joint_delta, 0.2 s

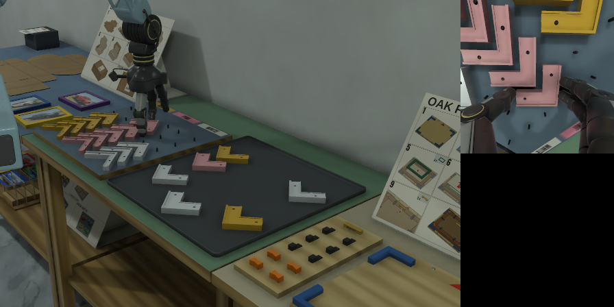R joints -48 51 -6 98 10 31 -24, 564 484 40, 1 1 -100, 50 86 2, 81, tips 0 -54 176, 30 50 178, 0 51 178, -30 112 166. Torso joints 562. Base. Camera 117 -1204 693, 36 85 -40, 92 -39 1

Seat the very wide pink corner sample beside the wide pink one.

R501500500500500499499485t500504500i500498500m500497500r500501500 B500500500
